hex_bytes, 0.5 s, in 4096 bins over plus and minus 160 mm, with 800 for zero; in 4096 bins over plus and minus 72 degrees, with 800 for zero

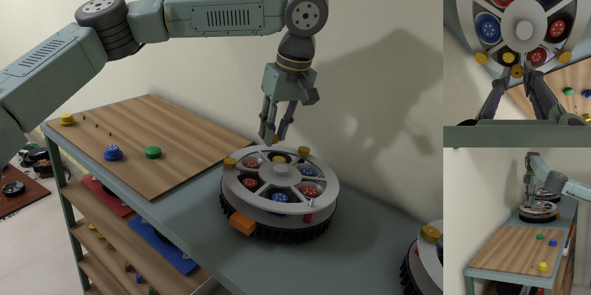R 131 298 585, -5 99 13, -94 0 -35, 24. Base. Camera 433, 3 50 86, 100 -7 0

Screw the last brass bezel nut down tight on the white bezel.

D668D670578E80748BD3C800800800
